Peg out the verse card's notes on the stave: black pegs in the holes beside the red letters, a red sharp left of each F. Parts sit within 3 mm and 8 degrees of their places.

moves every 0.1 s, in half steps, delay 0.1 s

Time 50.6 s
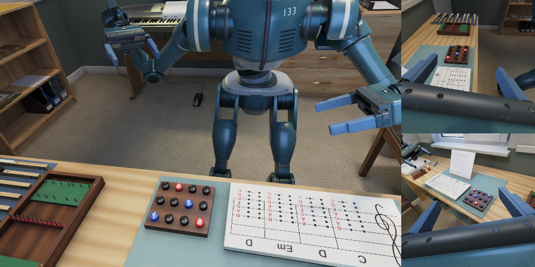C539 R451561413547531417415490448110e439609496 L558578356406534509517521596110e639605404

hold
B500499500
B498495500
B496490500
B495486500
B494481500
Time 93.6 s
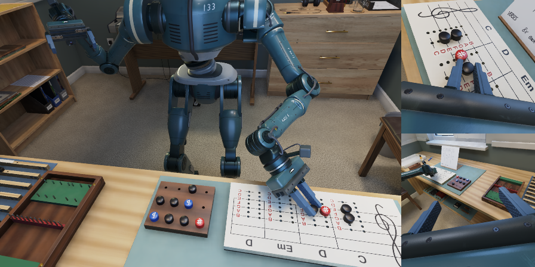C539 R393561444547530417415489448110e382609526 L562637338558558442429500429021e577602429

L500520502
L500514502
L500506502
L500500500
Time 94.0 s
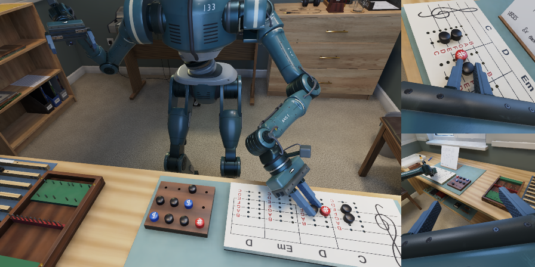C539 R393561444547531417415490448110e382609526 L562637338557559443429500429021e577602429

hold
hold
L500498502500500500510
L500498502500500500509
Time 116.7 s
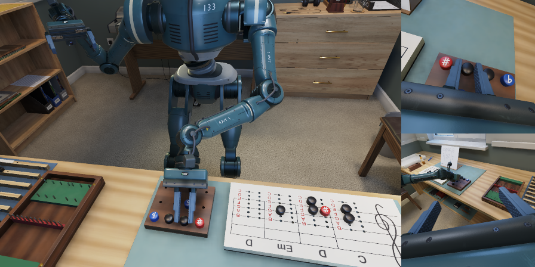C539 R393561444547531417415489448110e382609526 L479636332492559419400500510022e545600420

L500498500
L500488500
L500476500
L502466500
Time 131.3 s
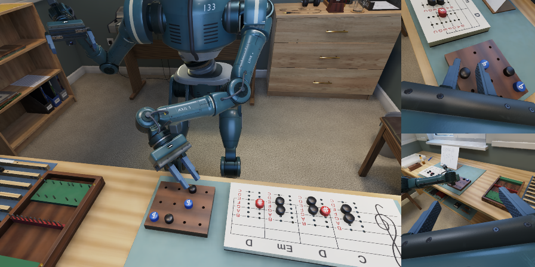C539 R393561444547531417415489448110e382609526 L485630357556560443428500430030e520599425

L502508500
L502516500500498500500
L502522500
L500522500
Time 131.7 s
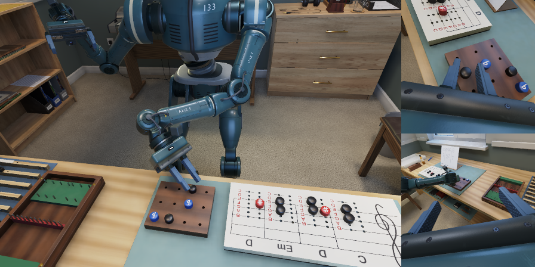C539 R393561444547531417415489448110e382609526 L485633357557560443429500429030e519600426

L500518500
L500514500
L498510500
L500506500
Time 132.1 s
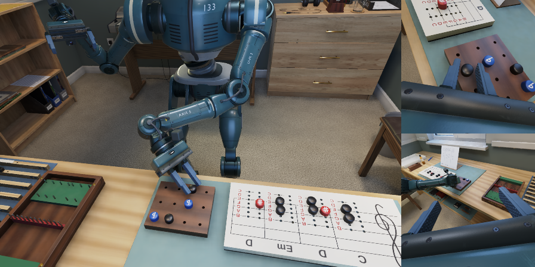C539 R393561444547531417415489448110e382609526 L485636357557560443429500430030e519601426

L500502500
hold
L500500500500500500470
hold
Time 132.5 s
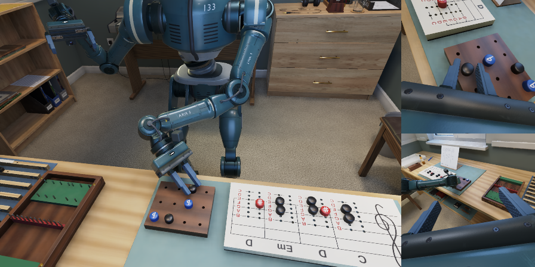C539 R393561444547531417415489448110e382609526 L485636357557560443429500430026e519601426

hold
hold
L500498500
L500490500
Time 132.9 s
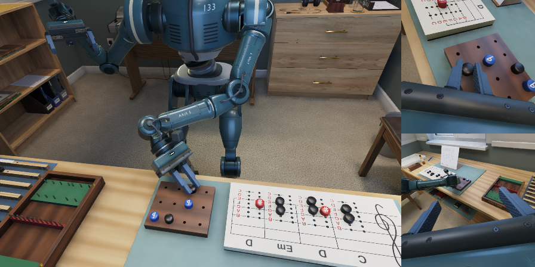C539 R393561444547531417415489448110e382609526 L485636357557560443429500430021e519601426

L500478500
L502468500
L507462496
L527462491
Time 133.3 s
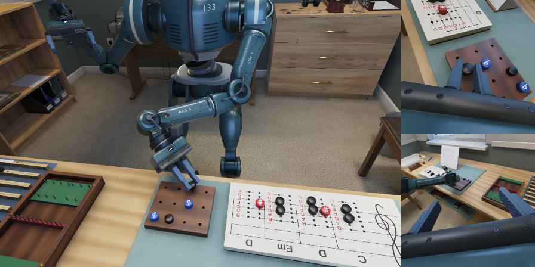C539 R393561444547531417415489448110e382609526 L486630357556560443429500430021e521600425

L550468484
L573480475
L588490470
L598496468
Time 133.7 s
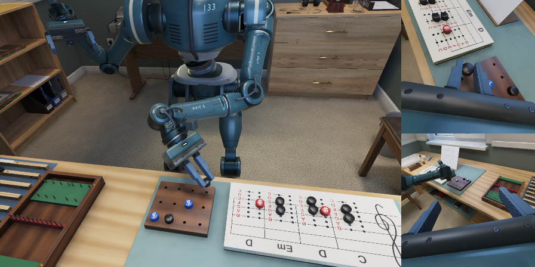C539 R393561444547531417415489448110e382609526 L501625352556560443429500430021e534601421

L598502468
L588506470
L573510475
L546516485
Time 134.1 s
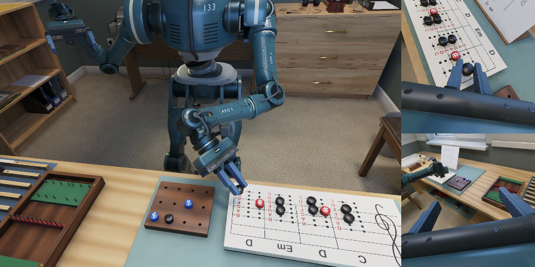C539 R393561444547531417415489448110e382609526 L520626345556560443429500430021e549602421

L521522494
L506514499
hold
hold
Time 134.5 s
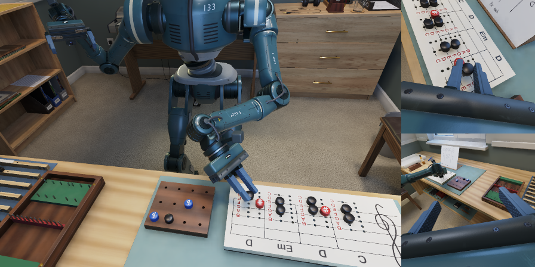C539 R393561444547531417415489448110e382609526 L523629345557560443429500430021e551603422

L500506500
L502514502
L502520502
L502522500
L498524500
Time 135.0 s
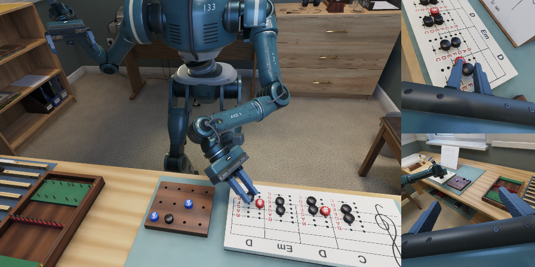C539 R393561444547531417415489448110e382609526 L523632345557560443429500429021e551604423

L498524502
L498530502
L498540502
L498546502
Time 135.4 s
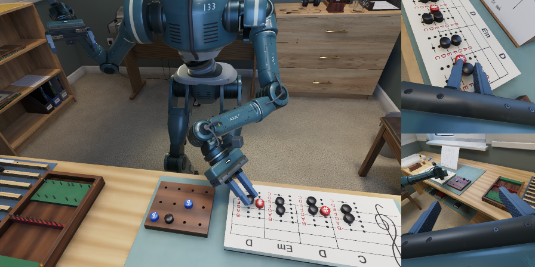C539 R393560444547530417415489448110e382609526 L523634345557558442429500429021e550605424

L500530500
hold
hold
L500518502
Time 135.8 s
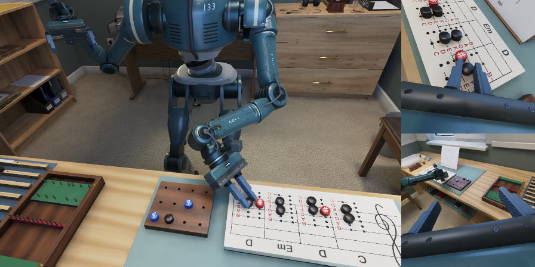C539 R393561444547531417415489448110e382609526 L523637345557558442429499429021e550606424

L500512500
L502504500
L502498500
hold
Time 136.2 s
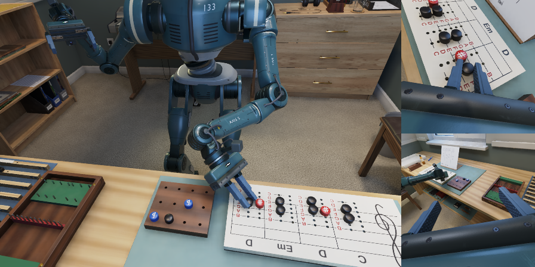C539 R393561444547531417415490448110e382609526 L523637345557559443429500429021e550606424

hold
L500496500500500500510
L500496500500500500509
hold
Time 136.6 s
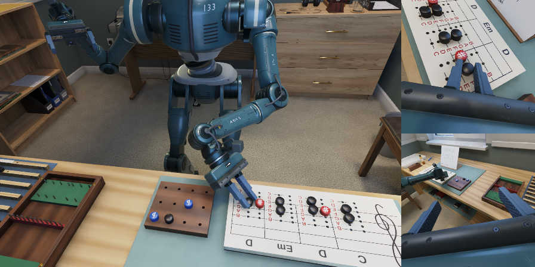C539 R393561444547531417415489448110e382609526 L523636345556560443429500430030e551605424

hold
L500500500
L500490500
L498476500
L487462496500506500500
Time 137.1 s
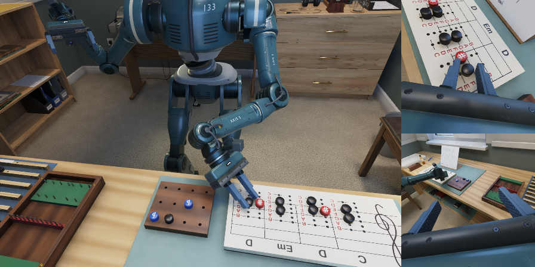C539 R393561444547531417415489448110e382609526 L523635345556560443429500430030e551605423

L472458493500514500500
L455466489500522500500
L442480487500528500500
L432490485500532500500
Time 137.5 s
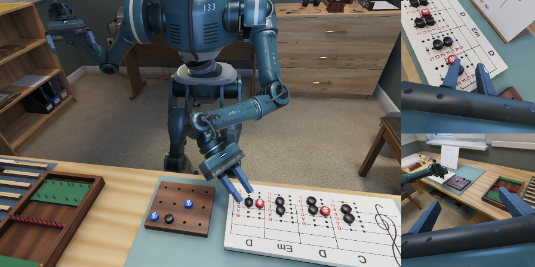C539 R393561444547531417415489448110e382609526 L516627343549560436421500439030e549602421

L425496484498534500500
L425498482498536500500
L421500483500538500500
L422500485500536500500
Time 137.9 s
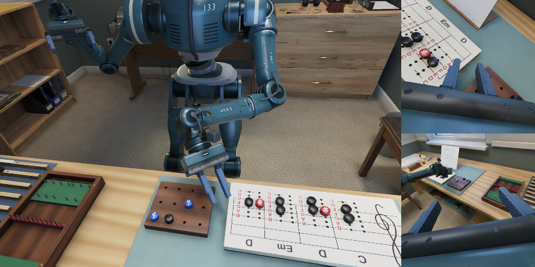C539 R393561444547531417415489448110e382609526 L499626339530559425407500463030e545601420

L422500485498536500500
L420500485498538500500
L422500485500538500500
L428506488500534500500
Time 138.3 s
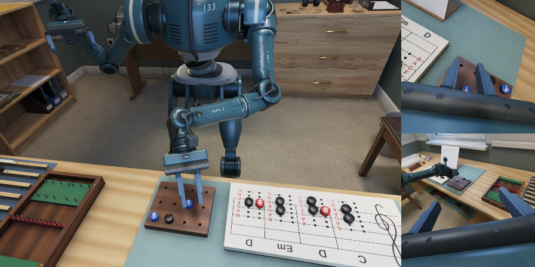C539 R393561444547531417415489448110e382609526 L481626336508559420400500490030e541598419

L439512490500530500500
L460520494500520500500
L481522498500508500500
L494516499
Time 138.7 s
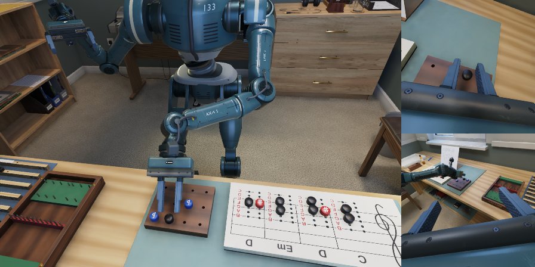C539 R393561444547531417415489448110e382609526 L470628334494559420400500508030e538597418

hold
hold
hold
L500506500
L500514500
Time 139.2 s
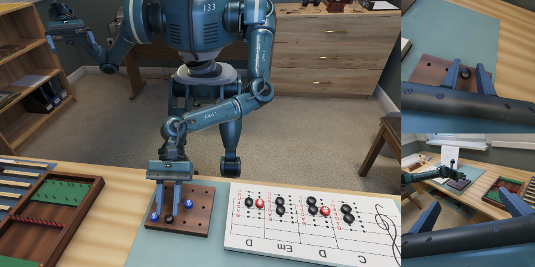C539 R393561444547531417415489448110e382609526 L470630334493559420400500509030e537598419

L498520500
L500522500
L500518500
L500514500
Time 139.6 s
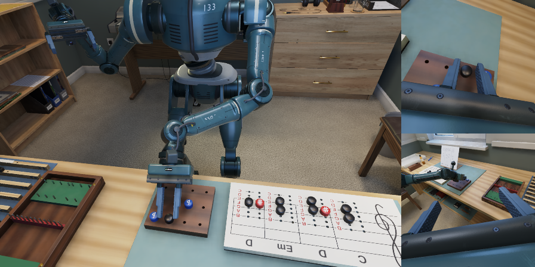C539 R393561444547531417415489448110e382609526 L469635334493559420400500509030e536599420

L500510500
L500506500
hold
L500502500
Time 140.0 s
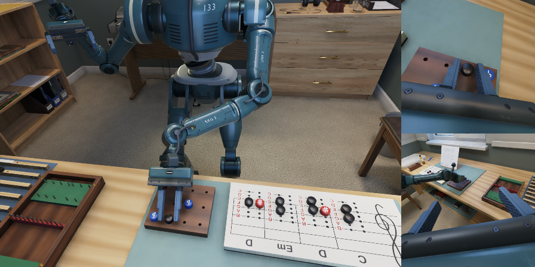C539 R393561444547531417415489448110e382609526 L469636334493559420400500509030e536600420

L500502500500502500470
hold
hold
hold
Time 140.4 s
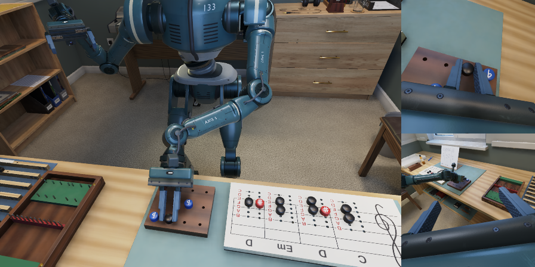C539 R393561444547531417415489448110e382609526 L469637334492559420400500510021e536600420

L500498500
L500490500
L500478500
L502470500
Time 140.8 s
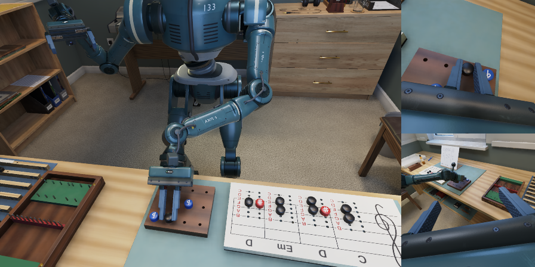C539 R393561444547531417415489448110e382609526 L469634334492559420400500510021e536599420

L504464501
L520462506
L535462511
L558474517
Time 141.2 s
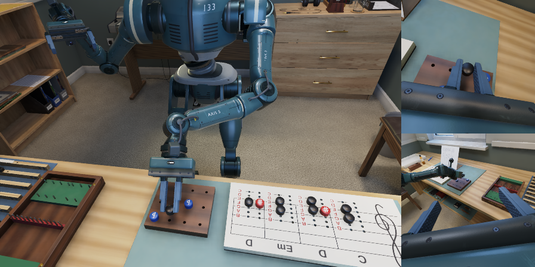C539 R393561444547531417415490448110e382609526 L474626335492559420400500510021e542598418

L574486524
L587494527
L593500528500498500500
L595502528e590514533
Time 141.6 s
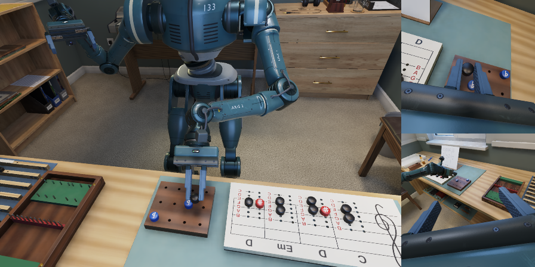C539 R393561444547531417415489448110e382609526 L492624341492559419400500509021e562601422

L596502530
L596500530
L591502529
L582508524
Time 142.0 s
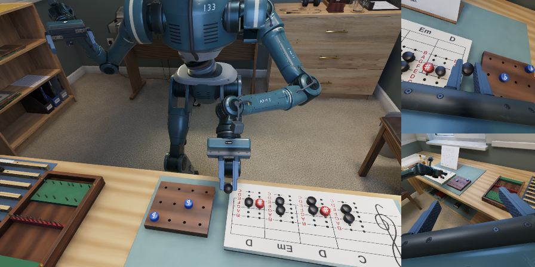C539 R393561444547531417415490448110e382609526 L513624348493559419400500509021e582601430

L565516520
L539520513
L517520505
L504514501
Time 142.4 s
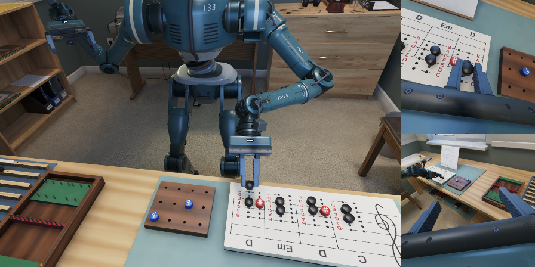C539 R393561444547531417415489448110e382609526 L523628351493559419400500509021e590599436

hold
hold
hold
L500506498
L500514498
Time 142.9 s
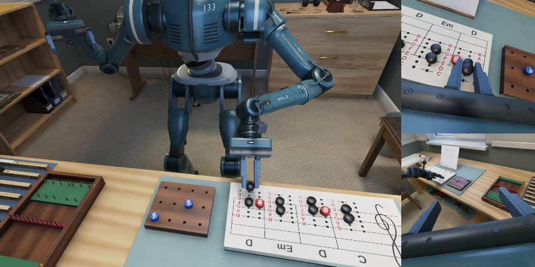C539 R393561444547531417415489448110e382609526 L523629351493559419400500509021e590600436

L498520500
L500522500
L500524500
L500524500
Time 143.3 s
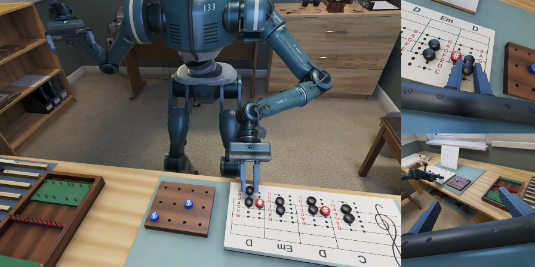C539 R393561444547531417415489448110e382609526 L523634351493559419400500509021e589601437

L500524500
L500528502
L500530502
L500526502
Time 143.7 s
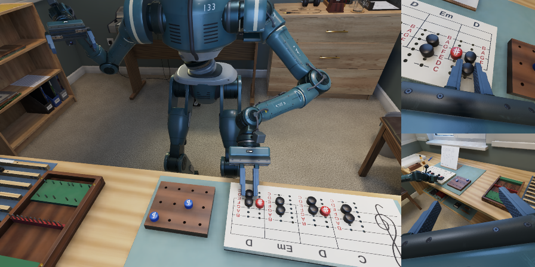C539 R393561444547531417415489448110e382609526 L523637351493557418400500509021e589603438

L500528502
L500526502
L500520502
L500514502
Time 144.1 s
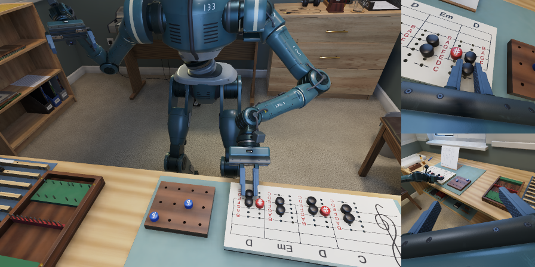C539 R393561444547531417415489448110e382609526 L523637351493557418400500509021e589603438

L500506502
L500500500
hold
hold
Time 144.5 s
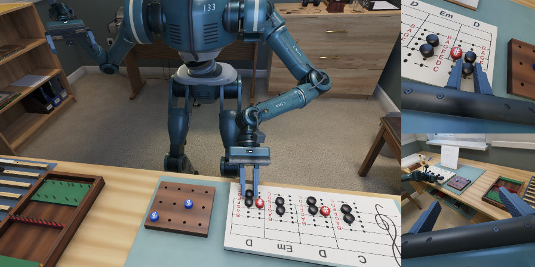C539 R393561444547531417415490448110e382609526 L523637351493559419400500509021e589602437

L500498500500500500510
L500498500500500500509
hold
hold
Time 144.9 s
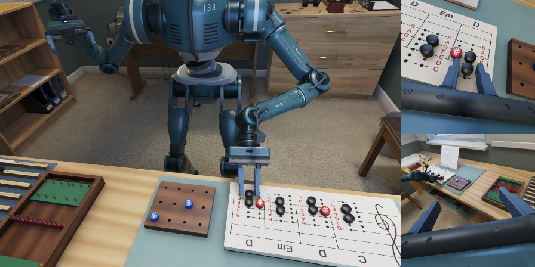C539 R393561444547531417415489448110e382609526 L523636351493559419400500509030e589602437

L500496500
L500488500
L501474504
L502460512500500500503
L504454530500500500511
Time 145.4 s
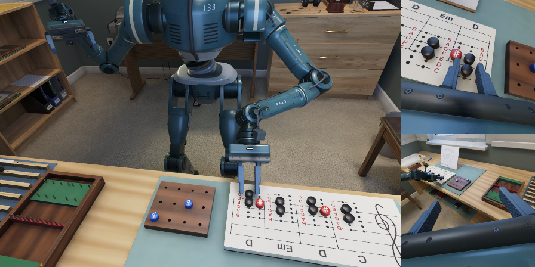C539 R393561444547531417415489448110e382609526 L523632351493559419400500509030e590600437

L504454552
L505456568500500500510
L507460576
L507466574500500500508
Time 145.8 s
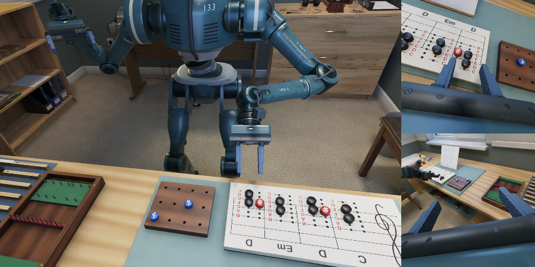C539 R393561444547531417415489448110e382609526 L524622364493558419400500509051e597597440

L505472566
L504478550
L504486532
L501492516
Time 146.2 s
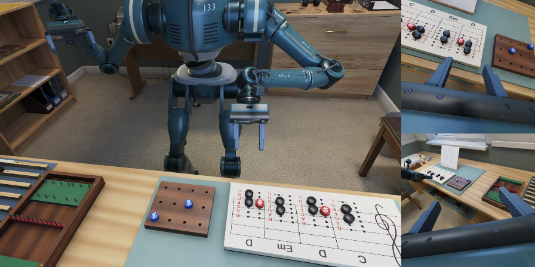C539 R393561444547531417415490448110e382609526 L525616377493558419400500509058e601595443

L501498506
L500500502500500500503
hold
hold
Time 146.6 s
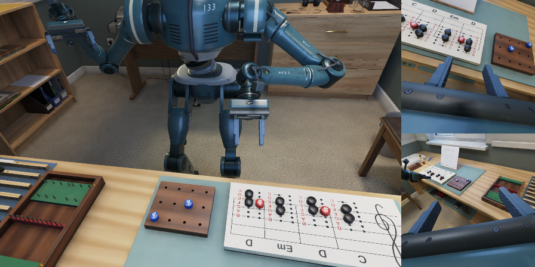C539 R393561444547531417415489448110e382609526 L525615378493558419400500509061e601595444

hold
hold
hold
hold
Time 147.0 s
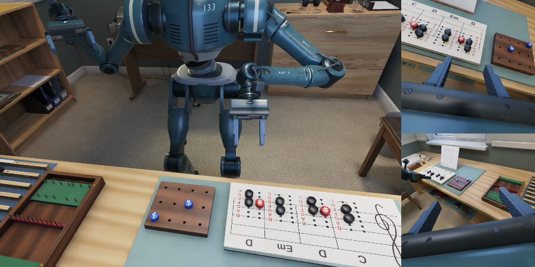C539 R393561444547531417415489448110e382609526 L525615378493558419400500509061e601595444

hold
hold
hold
hold
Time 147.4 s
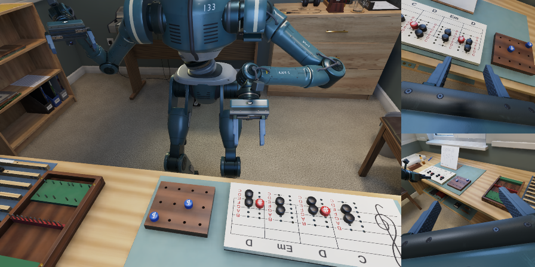C539 R393561444547531417415489448110e382609526 L525615378493558419400500509061e601595444

done
